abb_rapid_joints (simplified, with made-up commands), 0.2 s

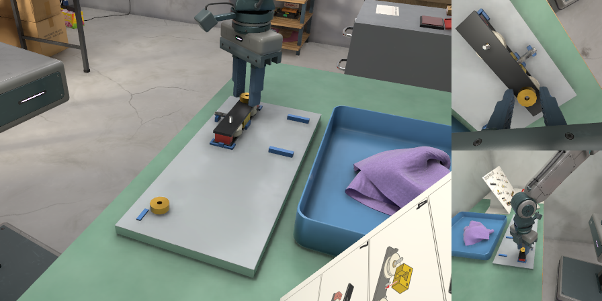R joints -27 42 9 91 -9 47 -27, 527 313 59, 0 0 -100, -92 39 0, 34. Torso joints 482. Camera 844 -314 394, -41 73 -55, 86 51 3
MoveAbsJ [-27.4,41.7,9.4,91.4,-8.8,47.4,-26.5], v10, fine, tool0;
g_MoveTo 33.9;
Set_torso [481.8];

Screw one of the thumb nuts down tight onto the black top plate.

MoveAbsJ [-22.8,42.4,16.1,91.4,-14.8,48.1,-52.2], v150, fine, tool0;
